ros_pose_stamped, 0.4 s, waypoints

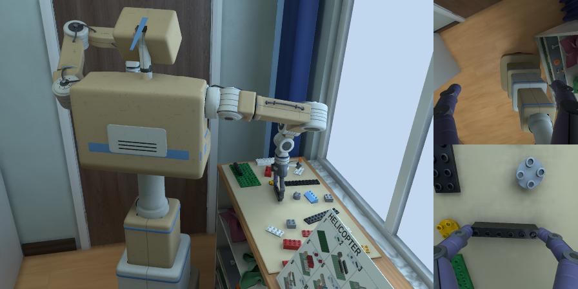R 230 -487 899, 1 0 -100, -98 -21 0, 89, tips 0 -54 146, 0 52 147. L 374 166 1181, 0 0 -100, 0 -100 0, 126, tips 0 75 146, 0 -74 147. Base. Camera -1206 -382 1857, 88 10 -46, 13 -99 3
right_pose: {position: {x: 0.2300, y: -0.4874, z: 0.8991}, orientation: {x: -0.777, y: 0.629, z: -0.003, w: 0.000}}
right_gripper: {position: 0.0894}
right_thumb: {thumb_x: 0.0000, thumb_y: -0.0545, thumb_z: 0.1463}
right_index: {index_x: 0.0000, index_y: 0.0516, index_z: 0.1465}
left_pose: {position: {x: 0.3738, y: 0.1664, z: 1.1815}, orientation: {x: -1.000, y: 0.000, z: 0.001, w: 0.001}}
left_gripper: {position: 0.1261}
left_thumb: {thumb_x: 0.0000, thumb_y: 0.0746, thumb_z: 0.1460}
left_index: {index_x: 0.0000, index_y: -0.0741, index_z: 0.1465}
base: {forward: 0.0000, left: 0.0000, turn_left: 0.000}

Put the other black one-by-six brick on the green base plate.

right_pose: {position: {x: 0.2410, y: -0.4783, z: 0.9212}, orientation: {x: -0.780, y: 0.626, z: -0.002, w: 0.000}}
right_gripper: {position: 0.0738}
right_thumb: {thumb_x: 0.0000, thumb_y: -0.0171, thumb_z: 0.1412}
right_index: {index_x: 0.0000, index_y: -0.0005, index_z: 0.1345}
left_pose: {position: {x: 0.3738, y: 0.1664, z: 1.1815}, orientation: {x: -1.000, y: 0.000, z: 0.001, w: 0.000}}
